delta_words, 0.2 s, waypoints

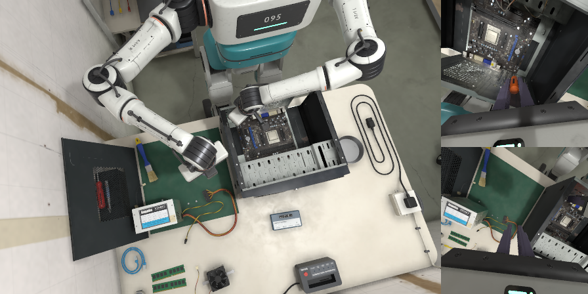R -51 819 115, 0 100 0, 83 0 56, 16. L 74 947 340, -4 99 15, -71 8 -70, 20. Base. Camera 1802, -1 97 22, 100 1 0

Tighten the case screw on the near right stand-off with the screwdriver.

R right 0 L down 1 near 1 cw 1 close 20 B500500500
